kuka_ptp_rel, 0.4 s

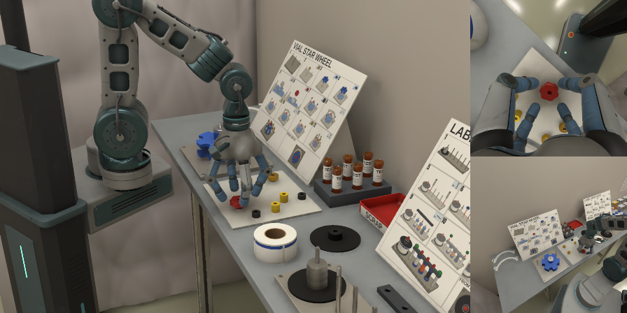R joints 118 -77 -3 139 0 44 -100, 166 -308 46, 0 0 -100, 52 85 0, 56, tips 0 -38 157, 38 0 158, 0 38 158, -38 0 158. Torso joints 574. Base. Camera -757 -1177 687, 66 63 -40, 68 -73 -4

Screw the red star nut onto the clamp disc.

PTP_REL {A1 -0.16, A2 0.15, A3 1.48, A4 1.06, A5 -0.01, A6 -2.54, A7 0.02}
GRIP(56.5)
